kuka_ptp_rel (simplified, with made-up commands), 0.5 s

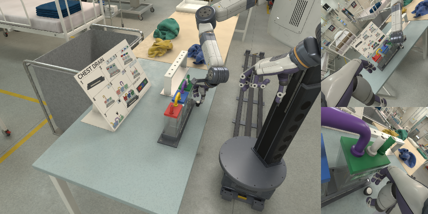R joints 69 6 -111 81 65 -102 172, 458 -65 51, 0 0 -100, 2 -100 0, 42, tips 15 18 124, 24 75 125, 7 76 125, -10 40 66, -21 39 60. L joints -44 101 45 111 117 -55 -34, 472 326 358, 0 0 -100, -56 83 0, 81, tips 15 2 125, 24 -95 125, 6 -95 126, -10 -40 66, -21 -38 59. Torso joints 816. Camera 902 741 724, -22 -74 -63, -96 28 0

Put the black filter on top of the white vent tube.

R: PTP_REL {A1 -2.41, A2 -1.03, A3 -0.68, A4 -3.80, A5 -1.54, A6 1.96, A7 -0.76}
R: GRIP(26.0)
R: SET_thumb({thumb_x 0.1, thumb_y 2.3, thumb_z 0.0})
R: SET_index({index_x 0.0, index_y -6.2, index_z 0.0})
R: SET_middle({middle_x 0.0, middle_y -6.2, middle_z 0.0})
L: GRIP(81.2)
